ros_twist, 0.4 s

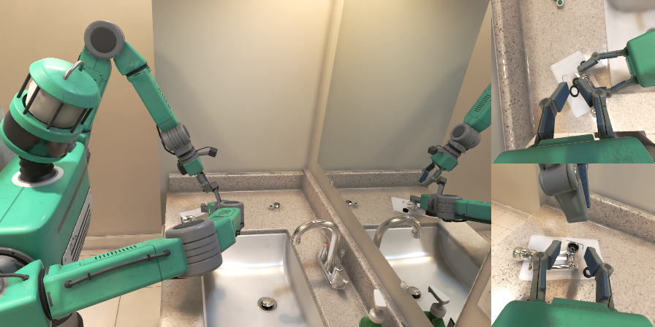R 456 296 917, -18 89 -43, 98 20 0, 42. L 443 324 976, 47 4 -88, 8 -100 0, 16. Base. Camera 343 -785 1636, 18 87 -45, 98 -17 6

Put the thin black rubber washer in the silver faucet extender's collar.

right_twist: {linear: {x: 0.000, y: 0.000, z: 0.000}, angular: {x: 0.00, y: 0.00, z: 0.00}}
right_gripper: {position: 0.042}
left_twist: {linear: {x: -0.014, y: -0.007, z: -0.001}, angular: {x: 0.00, y: 0.00, z: -0.10}}
left_gripper: {position: 0.015}
cmd_vel: {linear: {x: 0.000, y: 0.000}, angular: {z: 0.000}}
